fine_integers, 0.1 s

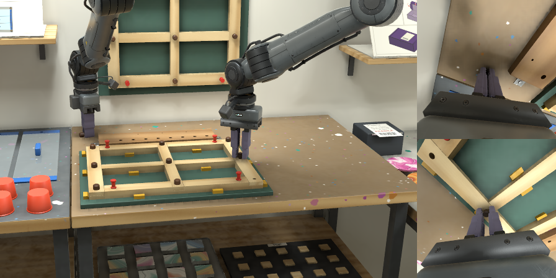R 119 -65 46, 0 -1 -100, 50 87 0, 15. L 441 308 12, 0 0 -100, -96 -27 1, 7. Base. Camera -1323 326 608, 92 -20 -33, -20 -98 2
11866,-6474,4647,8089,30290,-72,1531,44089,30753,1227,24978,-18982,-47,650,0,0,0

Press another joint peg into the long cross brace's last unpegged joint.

11865,-6477,4392,8090,30292,-69,2635,44095,30800,1236,24980,-18981,-45,0,2,3,0
